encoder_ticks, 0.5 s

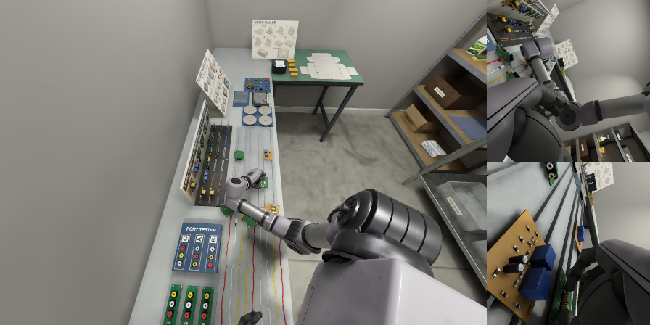R joints 1 3 79 -53 -97 58, 329 -438 11, -55 -33 -77, 36 -92 13, 11, tips 16 27 108, 22 63 110, 5 44 75, -11 40 66, -27 38 59. L joints -52 23 141 109 -74 12, 66 53 235, -60 -77 22, -75 64 19, 96, tips 15 12 123, 26 -105 124, 5 -106 125, -16 -106 122, -40 -102 103. Torso joints 563. Base. Head -57 57. Camera 198 -59 805, 29 -46 -84, -84 -54 0
2065,2082,2950,1450,940,2710,11,16,27,108,22,63,110,5,44,75,-11,40,66,-27,38,59,1461,2312,3647,3286,1201,2185,96,15,12,123,26,-105,124,5,-106,125,-16,-106,122,-40,-102,103,563,0,0,2048,1397,2699

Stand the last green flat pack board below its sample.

2065,2082,2950,1450,940,2710,0,16,35,105,21,53,105,5,44,72,-11,40,63,-27,38,56,1461,2312,3647,3286,1201,2185,96,15,12,123,26,-105,124,5,-106,125,-16,-106,122,-40,-102,103,563,0,0,2048,1397,2699
